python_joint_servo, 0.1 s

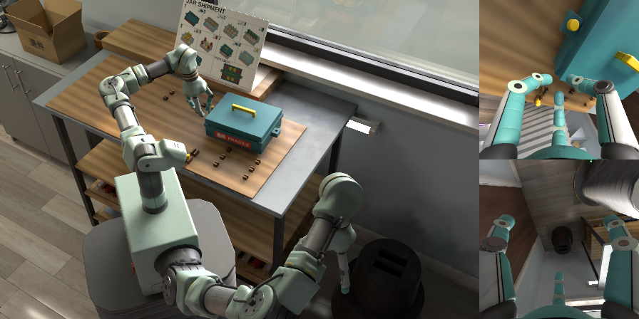R joints -24 132 56 95 -99 136 80, 376 -318 1275, 0 0 -100, 0 100 0, 142, tips 0 -82 147, 71 41 147, -71 41 147. L joints 72 102 -64 93 -110 108 -30, 306 610 1013, 16 -16 -97, 97 21 13, 27, tips 0 21 146, 19 -11 147, -18 -11 147. Torso joints 355. Base. Camera -29 -919 2340, 21 66 -72, 95 -32 -2
right.servo_j([-0.413, 2.300, 0.985, 1.665, -1.724, 2.366, 1.395])
right.gripper.move(0.142)
right.move_thumb(0.000, -0.082, 0.147)
right.move_index(0.071, 0.041, 0.147)
right.move_middle(-0.071, 0.041, 0.147)
left.servo_j([1.251, 1.782, -1.124, 1.630, -1.925, 1.889, -0.524])
left.gripper.move(0.027)
left.move_thumb(0.000, 0.021, 0.146)
left.move_index(0.019, -0.011, 0.147)
left.move_middle(-0.018, -0.011, 0.147)
torso.move(0.355)
base.move(0.000, 0.000, 0.000)

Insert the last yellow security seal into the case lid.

right.servo_j([-0.416, 2.302, 0.987, 1.664, -1.723, 2.364, 1.396])
left.servo_j([1.275, 1.883, -1.147, 1.958, -1.965, 1.900, -0.340])
left.gripper.move(0.026)
left.move_thumb(0.000, 0.021, 0.147)
